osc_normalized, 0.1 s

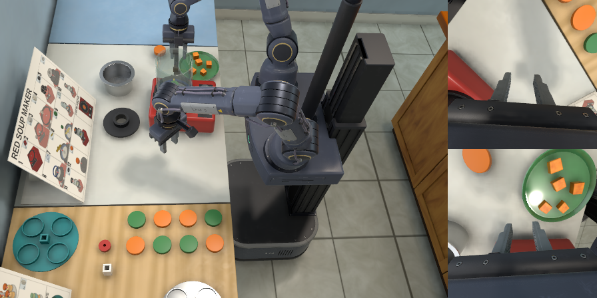R 428 -253 963, 0 11 -99, -100 1 0, 34. L 461 179 1013, 0 0 -100, 71 71 0, 38. Base. Camera 442 945 2168, -11 -54 -83, -99 6 9

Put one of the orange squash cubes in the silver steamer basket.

[-0.086, -0.079, -0.007, -0.033, -0.005, 0.113, 0.38, 0.000, 0.000, 0.000, 0.000, 0.000, 0.000, 0.30, 0.000, 0.000, 0.000]
